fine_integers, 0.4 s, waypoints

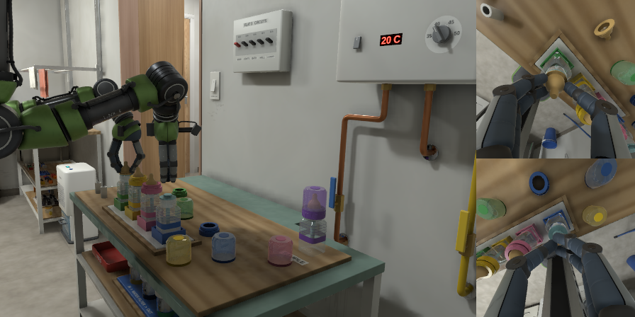R 403 -196 183, 2 -3 -100, -35 -94 2, 0, tips 0 -6 145, 12 4 147, -12 5 146. L 399 98 151, -5 0 -100, 64 -77 -3, 23, tips 0 21 145, 12 -20 146, -12 -18 146. Base. Camera 11 -1039 400, 57 80 -18, 81 -58 2
40279,-19553,18333,30679,-5568,345,0,0,-592,14489,1152,416,14656,-1152,542,14605,39885,9788,15075,-29327,-10691,751,2307,0,2082,14504,1152,-2047,14596,-1151,-1824,14633,0,0,0

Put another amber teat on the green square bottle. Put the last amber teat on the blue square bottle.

44789,-11126,20590,30102,5725,4918,4897,0,-3353,14505,1152,3252,14662,-1152,3240,14647,39891,9870,17379,-29326,-10690,759,3119,0,2339,14519,1151,-2467,14640,-1152,-2233,14672,1,1,2
